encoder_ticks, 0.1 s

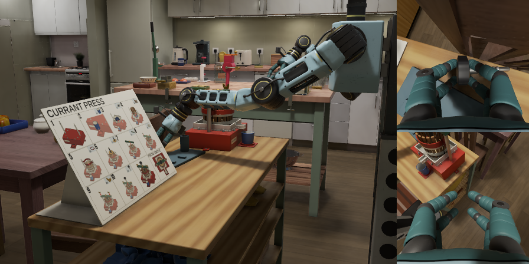R joints -12 44 45 125 85 -97 58, 401 -399 238, 51 45 -73, 66 -75 1, 17, tips 19 -17 131, 19 17 131, -19 17 131, -19 -17 131. L joints 50 2 -23 41 -6 -62 126, 711 206 34, 52 27 -81, 30 -95 -12, 15, tips 19 15 129, 19 -16 130, -19 -16 130, -19 14 130. Torso joints 711. Base. Camera 22 1575 424, 35 -91 -21, -93 -36 0
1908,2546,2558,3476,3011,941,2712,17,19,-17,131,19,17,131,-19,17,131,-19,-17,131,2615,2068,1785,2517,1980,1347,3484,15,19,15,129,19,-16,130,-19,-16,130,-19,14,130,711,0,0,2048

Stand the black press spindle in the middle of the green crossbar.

1907,2544,2558,3477,3010,941,2712,17,19,-17,131,19,17,132,-19,17,131,-19,-17,131,2613,2071,1778,2524,1986,1343,3487,0,19,-13,114,19,25,100,-19,25,100,-19,-26,100,728,0,0,2048
